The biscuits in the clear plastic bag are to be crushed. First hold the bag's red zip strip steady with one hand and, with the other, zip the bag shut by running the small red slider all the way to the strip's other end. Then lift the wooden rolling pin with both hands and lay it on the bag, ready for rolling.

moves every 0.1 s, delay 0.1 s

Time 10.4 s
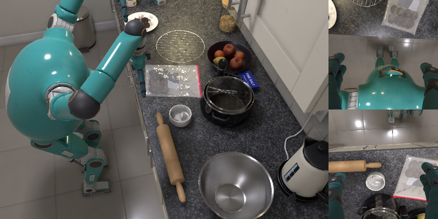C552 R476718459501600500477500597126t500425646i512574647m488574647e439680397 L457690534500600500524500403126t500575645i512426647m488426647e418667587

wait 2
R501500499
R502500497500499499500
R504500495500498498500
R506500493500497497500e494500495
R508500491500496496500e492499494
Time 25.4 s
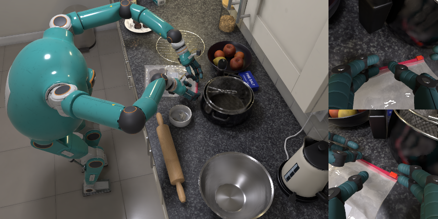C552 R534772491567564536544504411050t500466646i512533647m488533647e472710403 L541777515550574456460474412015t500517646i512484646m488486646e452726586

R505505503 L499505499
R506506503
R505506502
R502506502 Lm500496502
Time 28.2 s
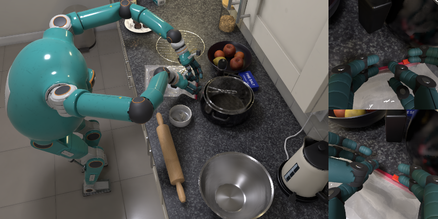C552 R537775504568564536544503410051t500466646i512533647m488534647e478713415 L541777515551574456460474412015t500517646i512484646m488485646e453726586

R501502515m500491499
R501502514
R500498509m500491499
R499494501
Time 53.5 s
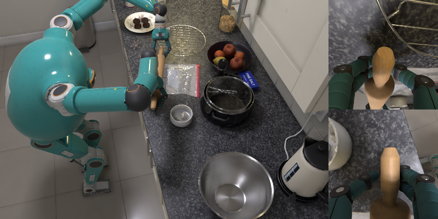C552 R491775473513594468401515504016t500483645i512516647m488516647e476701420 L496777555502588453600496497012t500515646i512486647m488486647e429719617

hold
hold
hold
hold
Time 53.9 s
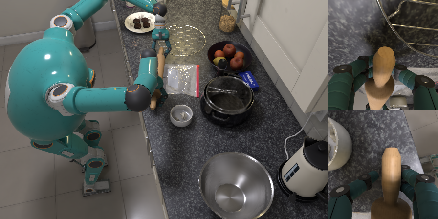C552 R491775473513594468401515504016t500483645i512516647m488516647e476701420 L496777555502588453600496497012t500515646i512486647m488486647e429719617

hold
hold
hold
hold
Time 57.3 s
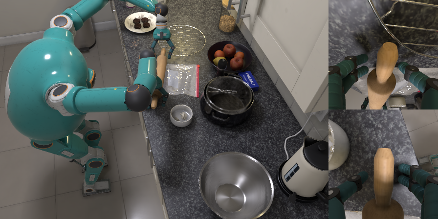C552 R490775473513594468401515504052t500465645i512534647m488534647e476701420 L498777555502588453600496497053t500536646i512466647m488466647e430719616

R498488502e496490500 L501488503m500499500
R498480503 L500482505
R497474503 L500477507e496487500
R494467500 L504471510
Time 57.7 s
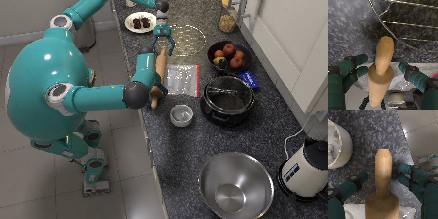C552 R489769474513594469401515504053t500464645i512535647m488534647e475698420 L498771556502588453600496497053t500536646i512466647m488465647e430717616

R491462495 L509470514499501499500
R487464488 L518479518497502497500
R484467482 L527489521496502495500
R482471477 L532498522496502494500
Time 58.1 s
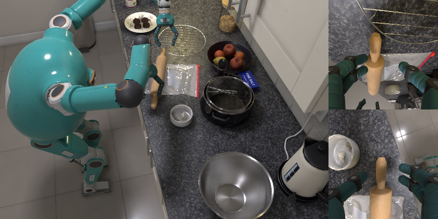C552 R484754471513594469401515504053t500464645i512535647m488534647e470692416 L504760563504587451600493495054t500536646i512466647m488465647e430713615

R480474474 L533501521497502494500
R479476472 L534503520497502494500
R479478472 L533504518496502494500
R483483477 L530507513497502494500
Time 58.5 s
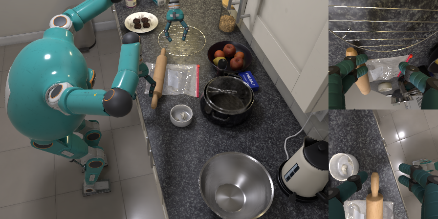C552 R475742459513594469401515504053t500464645i512535647m488534647e462689405 L518761572509583446598484493054t500536646i512466647m488465647e437718609

R488488484 L526509508498501495500
R494493492 L520508503498500496500
L513506500
R500500500 L507504500500500499500
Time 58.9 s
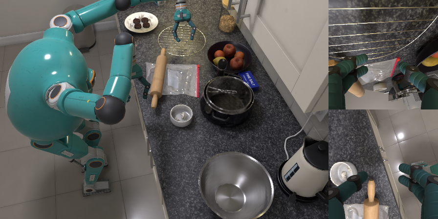C552 R471738453513594469401515504053t500464645i512535647m488534647e457689398 L528764575513580442597478492054t500536646i512466647m488465647e446723598

hold
hold
hold
L504506502500493500500
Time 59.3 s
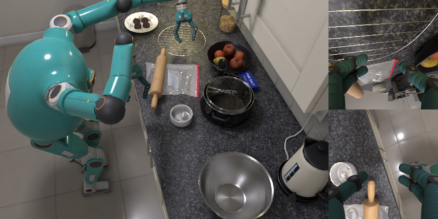C552 R471738453513594468401515504053t500464645i512535647m488534647e457689398 L529764575514580442597478491054t500536646i512466647m488465647e448723595

L507513504500487500500
L507516505499486500500
L506515504499489500500
L504512502500494500500
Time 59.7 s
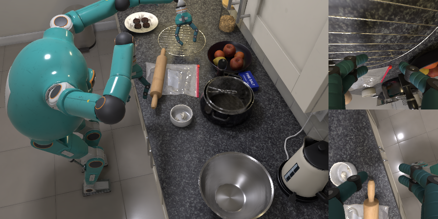C552 R471738454513594468401515504053t500464645i512535647m488534647e457689398 L532770576523580445597478507054t500536646i512466647m488465647e445725601

L501510500
L500507500
L500505500
L501502497
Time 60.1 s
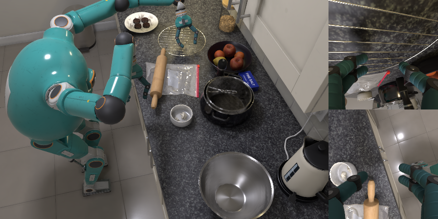C552 R471738453513594468401515504053t500464645i512535647m488534647e457689398 L532773577525580446597478511054t500536646i512466647m488465647e444727603

L501501494
L502500490
L502500486
L502500485
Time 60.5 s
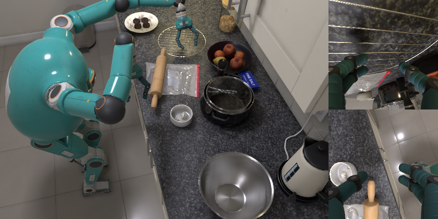C552 R471738453513594468401515504053t500464645i512535647m488534647e457689398 L533774573524580446597478510054t500536646i512466647m488465647e444727602

L502499486
L502499488
L502499491
L501496495i500499500
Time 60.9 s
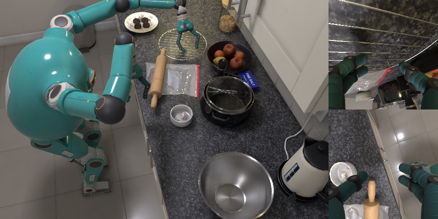C552 R471738453513594468401515504053t500464645i512535647m488534647e457689398 L534774568525580446597477510054t500536646i512466647m488465647e445727601

L500491499
L498484501
L496476501
L489464503
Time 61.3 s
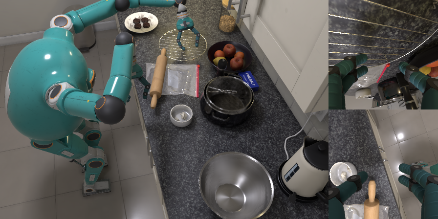C552 R471738453513594468401515504053t500464645i512535647m488534647e457689398 L534769567525580446597477510054t500536646i512465647m488465647e445725601

L481455506e482474517
L472454508e476472523
L466458509
L464461510
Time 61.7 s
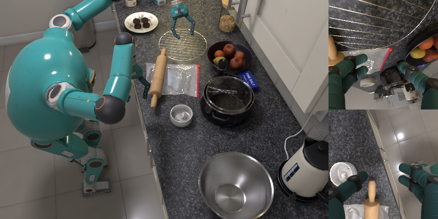C552 R471738453513594468401515504053t500464645i512535647m488534647e457689398 L524750570525580446597477511054t500536646i512465647m488465647e438715607

L465463510
L471469508
L479478506
L489488503
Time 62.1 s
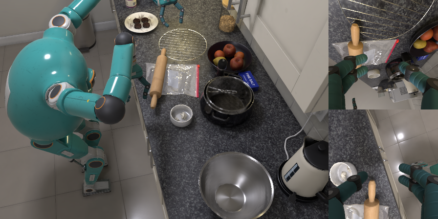C552 R471738453513594468401515504053t500464645i512535647m488534647e457689398 L511736573525580446597477511054t500536646i512465647m488465647e426708617

hold
hold
hold
hold
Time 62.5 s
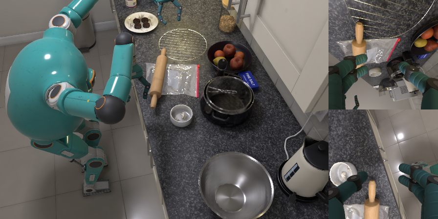C552 R471738453513594468401515504053t500464645i512535647m488534647e457689398 L509734574525580446597477511054t500536646i512465647m488465647e424706618

hold
hold
hold
hold
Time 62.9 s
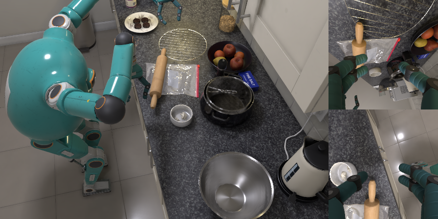C552 R471738453513594468401515504053t500464645i512535647m488534647e457689398 L509734574525580446597477511054t500536646i512465647m488465647e424706618

hold
hold
hold
hold
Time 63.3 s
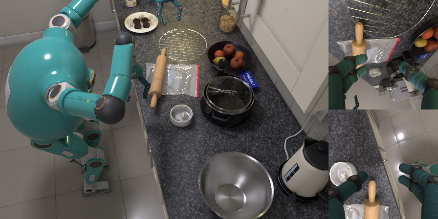C552 R471738453513594468401515504053t500464645i512535647m488534647e457689398 L509734574525580446597477511054t500536646i512465647m488465647e424706618

done
